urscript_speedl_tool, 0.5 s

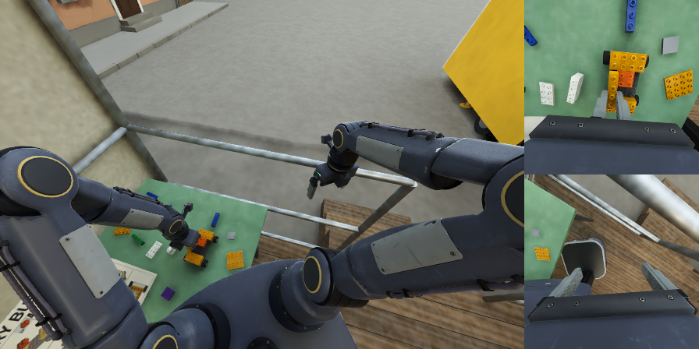R 212 510 340, 0 100 0, 94 0 34, 110. L -275 726 230, 0 100 0, 96 0 -28, 15. Base. Camera 805, 0 79 62, 100 0 0

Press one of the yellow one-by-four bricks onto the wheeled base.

speedl(in_tool([0.000, 0.000, 0.000, 0.00, 0.00, 0.00]), a=5) # right
rq_move(0) # right
speedl(in_tool([0.000, -0.002, 0.015, -0.02, 0.00, 0.00]), a=5) # left
rq_move(255) # left
set_base([0.000, 0.000, 0.000])
